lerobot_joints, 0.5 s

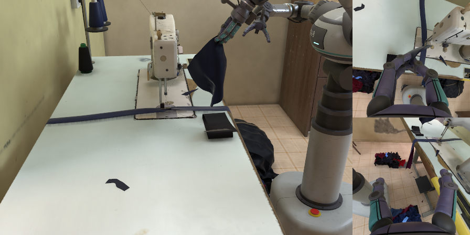R joints 123 101 59 130 -46 -48 18, 269 -194 896, 34 83 -44, 93 -24 26, 83, tips 0 -50 96, 8 49 97, -8 49 97. L joints 141 11 -15 55 21 -52 70, 501 292 1010, 60 -8 -80, 6 -99 15, 0, tips 0 3 98, 8 -5 98, -8 -3 97. Torso joints 195. Camera 668 1215 1232, -5 -90 -43, -100 6 -1
{"right_j1.pos": 123.3, "right_j2.pos": 101.3, "right_j3.pos": 59.1, "right_j4.pos": 129.5, "right_j5.pos": -45.9, "right_j6.pos": -48.4, "right_j7.pos": 18.0, "right_grip.pos": 100, "right_thumb_x.pos": 0.0, "right_thumb_y.pos": -49.8, "right_thumb_z.pos": 96.1, "right_index_x.pos": 7.6, "right_index_y.pos": 49.0, "right_index_z.pos": 96.9, "right_middle_x.pos": -7.6, "right_middle_y.pos": 49.0, "right_middle_z.pos": 96.9, "left_j1.pos": 140.8, "left_j2.pos": 11.0, "left_j3.pos": -14.8, "left_j4.pos": 55.0, "left_j5.pos": 20.9, "left_j6.pos": -52.2, "left_j7.pos": 70.3, "left_grip.pos": 0, "left_thumb_x.pos": 0.0, "left_thumb_y.pos": 3.2, "left_thumb_z.pos": 97.5, "left_index_x.pos": 7.6, "left_index_y.pos": -5.5, "left_index_z.pos": 98.5, "left_middle_x.pos": -7.6, "left_middle_y.pos": -3.2, "left_middle_z.pos": 97.5, "t1.pos": 194.9}

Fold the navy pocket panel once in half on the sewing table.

{"right_j1.pos": 123.0, "right_j2.pos": 101.4, "right_j3.pos": 58.4, "right_j4.pos": 129.5, "right_j5.pos": -46.0, "right_j6.pos": -47.8, "right_j7.pos": 17.1, "right_grip.pos": 100, "right_thumb_x.pos": 0.0, "right_thumb_y.pos": -49.8, "right_thumb_z.pos": 96.1, "right_index_x.pos": 7.6, "right_index_y.pos": 49.0, "right_index_z.pos": 96.9, "right_middle_x.pos": -7.6, "right_middle_y.pos": 49.0, "right_middle_z.pos": 96.9, "left_j1.pos": 136.6, "left_j2.pos": 16.9, "left_j3.pos": -15.2, "left_j4.pos": 45.4, "left_j5.pos": 13.9, "left_j6.pos": -54.8, "left_j7.pos": 50.1, "left_grip.pos": 0, "left_thumb_x.pos": 0.0, "left_thumb_y.pos": -4.2, "left_thumb_z.pos": 94.1, "left_index_x.pos": 7.6, "left_index_y.pos": 1.2, "left_index_z.pos": 95.8, "left_middle_x.pos": -7.6, "left_middle_y.pos": 1.6, "left_middle_z.pos": 95.3, "t1.pos": 199.1}
